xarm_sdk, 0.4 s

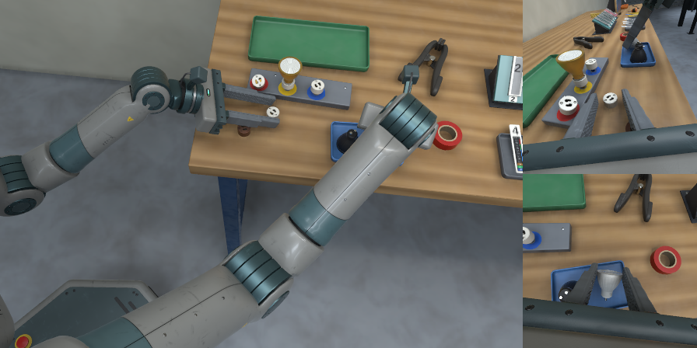R 833 -202 35, 47 22 -86, 42 -91 0, 48. L 696 6 18, 73 -54 -43, -60 -80 0, 48. Camera 273 -370 845, 33 30 -89, 72 -70 3
right.set_servo_cartesian([832.7, -202.2, 35.5, 179.9, -31.2, 25.0])
right.set_gripper_position(322)
left.set_servo_cartesian([696.1, 5.5, 18.4, -179.9, -64.7, -36.8])
left.set_gripper_position(317)

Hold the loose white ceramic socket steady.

right.set_servo_cartesian([832.9, -202.1, 35.5, 179.9, -31.2, 25.0])
right.set_gripper_position(262)
left.set_servo_cartesian([696.0, 5.4, 18.3, -179.3, -65.1, -37.3])
left.set_gripper_position(117)
